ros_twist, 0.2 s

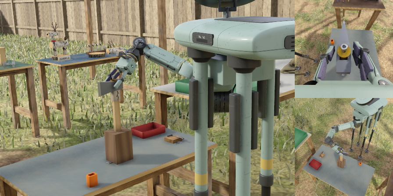R 765 234 382, -29 71 -64, 92 38 0, 53. Base. Camera -1097 818 784, 90 -37 -24, -39 -92 -4

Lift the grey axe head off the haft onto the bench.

twist: {linear: {x: -0.001, y: 0.002, z: -0.005}, angular: {x: 0.04, y: 0.04, z: -0.01}}
gripper: {position: 0.013}
cmd_vel: {linear: {x: 0.000, y: 0.000}, angular: {z: 0.00}}
